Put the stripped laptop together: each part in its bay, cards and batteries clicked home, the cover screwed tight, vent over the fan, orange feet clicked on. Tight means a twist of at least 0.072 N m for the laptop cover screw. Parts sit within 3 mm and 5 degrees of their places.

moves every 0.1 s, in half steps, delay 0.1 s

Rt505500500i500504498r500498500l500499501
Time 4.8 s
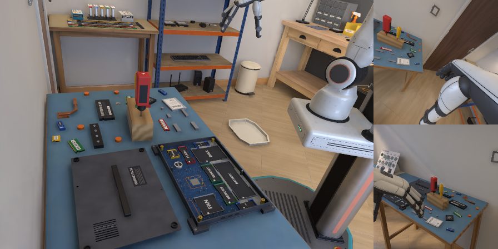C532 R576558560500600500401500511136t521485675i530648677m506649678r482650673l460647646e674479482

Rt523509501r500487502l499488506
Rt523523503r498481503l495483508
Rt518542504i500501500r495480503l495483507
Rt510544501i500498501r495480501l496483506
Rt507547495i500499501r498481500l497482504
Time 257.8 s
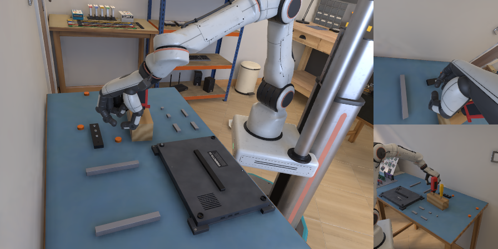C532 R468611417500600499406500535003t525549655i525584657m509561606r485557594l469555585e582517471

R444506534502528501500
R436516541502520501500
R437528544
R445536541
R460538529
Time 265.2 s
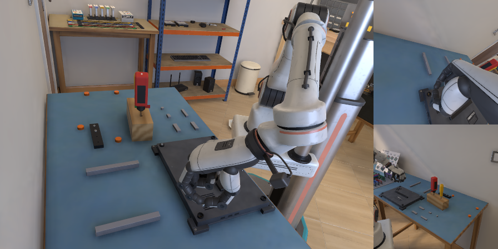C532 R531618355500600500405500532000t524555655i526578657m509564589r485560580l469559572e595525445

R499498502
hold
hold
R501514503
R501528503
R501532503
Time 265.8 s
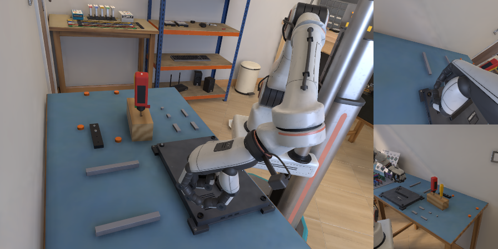C532 R531620356500600500405500532000t524555655i526578657m509564589r485560580l469559572e595525445

R501526503t501507497i502492495r500501499
R501522503
R500518500
R500510500
R501506503
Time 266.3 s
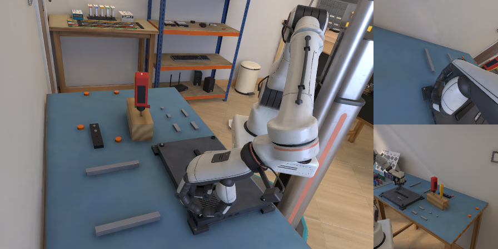C532 R531626356500600500405500532000t524554655i527577656m509564589r486561579l469559572e594526443

hold
hold
hold
hold
R500500500
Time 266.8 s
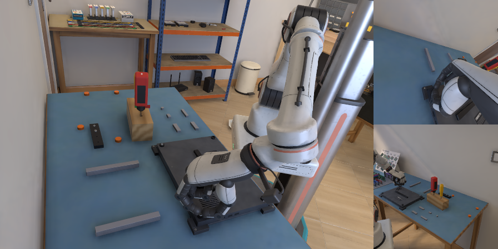C532 R531627356500600500405500532000t524554655i527577656m509564589r486561579l469559572e594527443

hold
hold
hold
R501500503
hold
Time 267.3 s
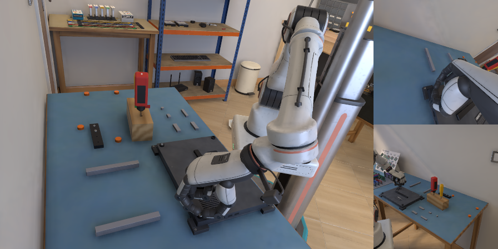C532 R531627356500600500405500532000t524554655i527577656m509564589r486561579l469559572e594527443

R499502502
hold
hold
Ri501494497
hold
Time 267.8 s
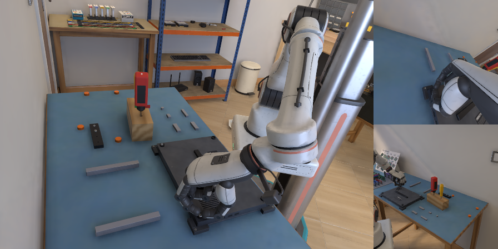C532 R531627356500600500405500532000t524554655i527577656m509564589r486561579l469559572e594527443

hold
Rt501504498i500497498
Rt500499500i500499500
Ri500501500
Rt500498500i500502500
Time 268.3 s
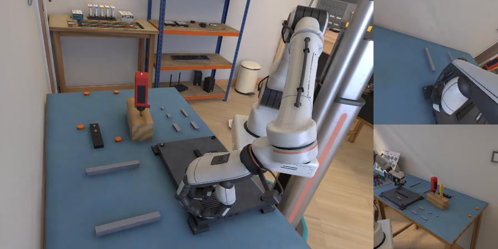C532 R531627356500600500405500532000t524554655i527577656m509564589r486561579l469559572e594527443

R501498503t500497500i500503500
Rt500497500i500504500
Rt500492500i499509500m500499506r500500504l501498505
Rt500491500i498511500m500498510r500498505
Rm500497511r500497510l501497508
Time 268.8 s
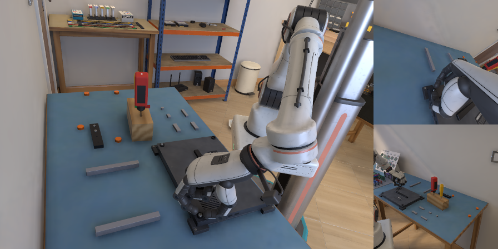C532 R531627356500600500405500532005t524548655i526584656m509563592r486560582l469558574e594527443

Rm500500508l500499505
Rm500500506r500500505l500500504
Rr500500503l501500502
Rm499500503r500500503l501500502
Rl501500502
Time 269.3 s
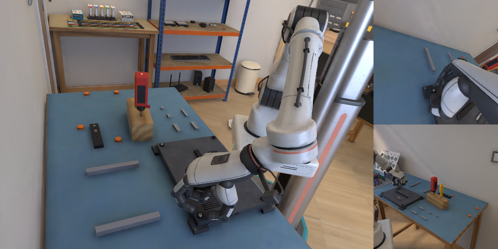C532 R531627356500600500405500532013t524542655i525591656m509561604r486558591l469556582e594527443

Rr500499502l500500502
hold
Rl500499501
R500494500r500500501l501499501
R499490502
R498486504
R490486506
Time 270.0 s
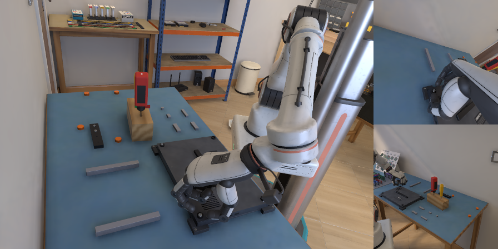C532 R531627356500600500405500532013t524542655i525591656m508561605r486557594l470555584e594527443

R478488509
R474496511
R479502510
R488508505
R495510504
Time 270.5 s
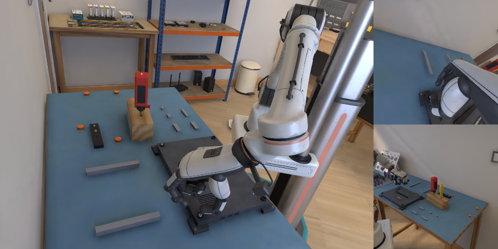C532 R526625357500600500405500532013t524542655i525591656m508561605r486557594l470555585e592526444

R498508504
R499506502
R501504503
R500502504
hold
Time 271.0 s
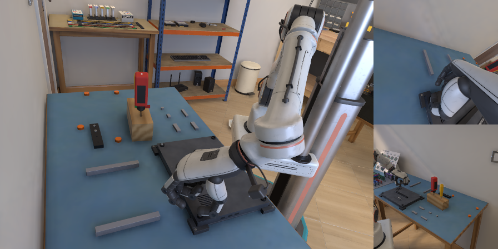C532 R525627358500600500405500532012t524543654i525591656m508561605r486557594l470555585e592527444

R497502501t501499500
R498502499
R499502497
R504502497t500499501
hold
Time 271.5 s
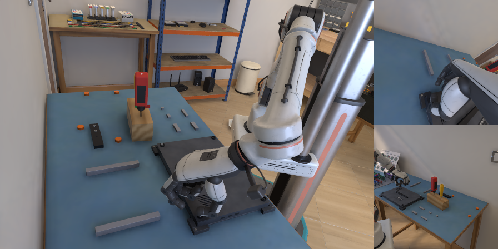C532 R525627357500600500405500532012t525543654i525591656m508561605r486557594l470555585e592527443

R505500503
R506502505
R505502507
Rt500498502
R499502506
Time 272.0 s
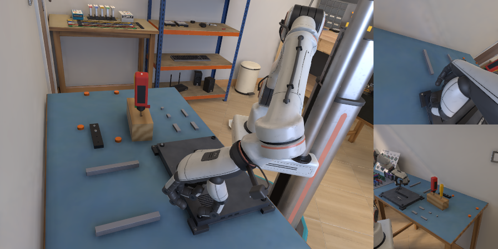C532 R526627358500600500405500532012t525543654i525591656m508561605r486557594l470555585e592526444

R497502505
R496502503
R496502500
R498502499
R502504501t500498501
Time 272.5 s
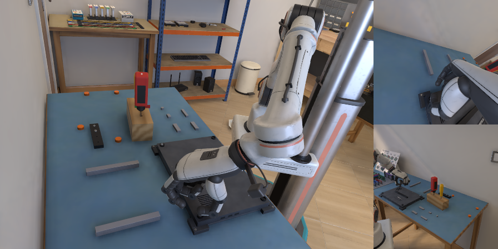C532 R525627358500600499405500532013t525542655i525591656m508561605r486557594l470555585e592526444

R504504502502500501500
R504504502
hold
hold
R500502504
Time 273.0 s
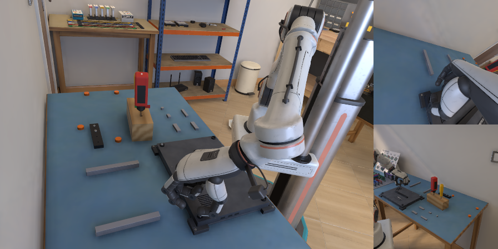C532 R525627358500600500405500532012t525543654i525591656m508561605r486557594l470555585e592527443

R501502507t499498502
R504502506
R505502503
R507504499
R505504498
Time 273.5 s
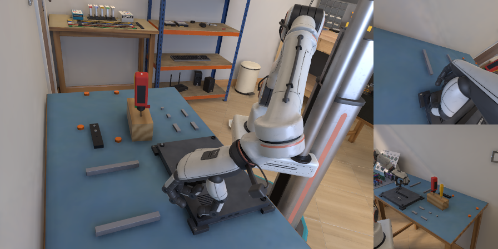C532 R526627358500600500405500532013t524542655i525591656m508561605r486557594l470555585e592526444

R502504496
R498504495
R496502498
R495504502t501497501
R495504504
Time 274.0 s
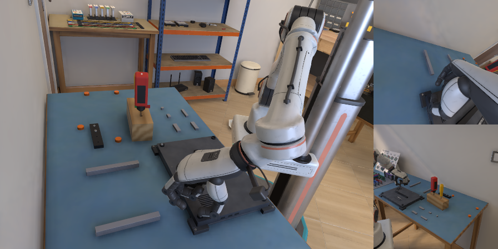C532 R526627357500600500405500532012t523543655i525591656m508561605r486557594l470555585e592527443

R496504507t502498501
R500502509
R503504508
R506504505
R507504504t500499501
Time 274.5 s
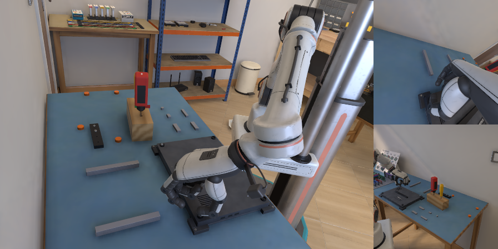C532 R525627358500600500405500532014t525541655i525591656m508561605r486557594l470555585e592527444

R504504500t499499501
R501504498t499499501
hold
hold
hold
